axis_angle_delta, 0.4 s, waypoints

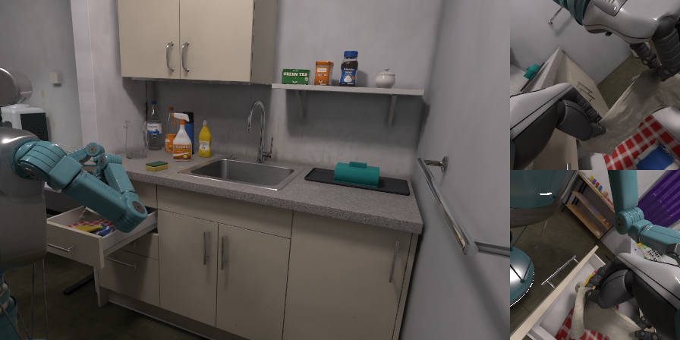R 388 -42 213, -1 3 -100, -6 100 3, 0, tips 16 41 123, 23 53 126, 5 51 124. L 530 -34 213, 0 -3 -100, -6 100 -3, 2, tips 13 -33 125, 18 -49 125, 4 -51 124. Base. Camera -475 -1131 706, 90 37 -25, 39 -92 5

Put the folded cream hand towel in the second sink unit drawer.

right position: 2.1 -0.9 -7.3; rotation: -0.99 -0.04 -0.11 22.3; thumb: 0.1 1.7 -0.7; index: -0.3 -1.3 -0.6; middle: 0.0 -0.3 -0.2
left position: 2.2 -1.4 -7.2; rotation: -1.00 -0.04 -0.09 21.9; gripper: 0.0; thumb: 0.5 -2.6 -0.9; index: 0.2 1.4 -0.6; middle: 0.0 0.5 -0.2
base: 0.0 0.0 0.0
